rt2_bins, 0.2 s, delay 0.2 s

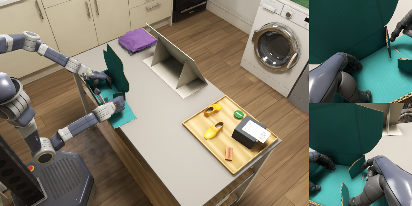R 505 -109 40, 7 70 -71, 100 -10 0, 58, tips 14 -3 124, 15 97 125, 6 44 74, -10 40 66, -21 39 60. L 517 24 18, 2 -18 -98, -99 10 -4, 62, tips 15 -8 124, 21 -85 126, 4 -85 125, -12 -86 122, -27 -88 109. Base. Camera 142 -994 1111, 38 53 -76, 81 -59 0

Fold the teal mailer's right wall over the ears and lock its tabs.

0 127 126 128 128 128 128 101 128 128 128 128 128 128 128 128 128 128 128 128 128 128 128 128 128 128 128 128 127 91 128 128 128 128 128 128 128 128 128 128 128 128 128 128 128 128 128 128
